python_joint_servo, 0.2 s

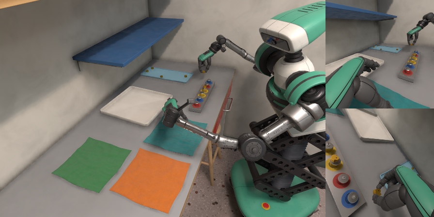R joints -10 51 51 123 72 -86 -7, 412 -451 96, 1 0 -100, 99 16 1, 6, tips 16 32 124, 16 61 125, 7 45 62, -10 43 56, -22 42 51. L joints 65 17 -23 68 96 -88 -27, 581 34 115, -40 -54 -74, -45 82 -35, 96, tips 15 12 123, 21 -106 124, 4 -106 125, -12 -107 122, -28 -104 102. Torso joints 151. Base. Camera 606 964 760, 5 -83 -56, -100 -3 -5
right.servo_j([-0.175, 0.887, 0.882, 2.153, 1.255, -1.507, -0.121])
right.gripper.move(0.006)
right.move_thumb(0.016, 0.032, 0.124)
right.move_index(0.016, 0.061, 0.125)
right.move_middle(0.007, 0.045, 0.062)
right.move_ring(-0.010, 0.043, 0.056)
right.move_little(-0.022, 0.042, 0.051)
left.servo_j([1.132, 0.296, -0.409, 1.189, 1.669, -1.528, -0.478])
left.gripper.move(0.096)
left.move_thumb(0.015, 0.012, 0.123)
left.move_index(0.021, -0.106, 0.124)
left.move_middle(0.004, -0.106, 0.125)
left.move_ring(-0.012, -0.107, 0.122)
left.move_little(-0.028, -0.104, 0.102)
torso.move(0.151)
base.move(0.000, 0.000, 0.000)

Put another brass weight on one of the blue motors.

right.servo_j([-0.212, 0.813, 0.920, 2.238, 1.302, -1.537, -0.191])
right.gripper.move(0.000)
right.move_thumb(0.017, 0.046, 0.120)
right.move_index(0.018, 0.048, 0.121)
right.move_ring(-0.010, 0.043, 0.055)
right.move_little(-0.021, 0.041, 0.051)
left.servo_j([1.133, 0.296, -0.409, 1.190, 1.669, -1.528, -0.477])
